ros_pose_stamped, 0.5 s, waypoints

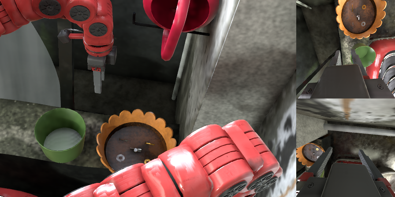R 620 110 540, 0 0 -100, 0 -100 0, 80. L 326 442 473, 0 1 -100, 1 -100 -1, 32. Camera 455 -161 1271, 0 58 -81, 99 12 9
right_pose: {position: {x: 0.6198, y: 0.1098, z: 0.5402}, orientation: {x: 1.000, y: 0.000, z: -0.001, w: 0.000}}
right_gripper: {position: 0.0800}
left_pose: {position: {x: 0.3257, y: 0.4424, z: 0.4726}, orientation: {x: -1.000, y: -0.005, z: -0.001, w: 0.004}}
left_gripper: {position: 0.0324}

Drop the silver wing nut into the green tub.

right_pose: {position: {x: 0.6200, y: 0.1095, z: 0.5400}, orientation: {x: 1.000, y: 0.000, z: 0.000, w: 0.000}}
left_pose: {position: {x: 0.3656, y: 0.3672, z: 0.3689}, orientation: {x: -1.000, y: -0.011, z: -0.003, w: 0.001}}
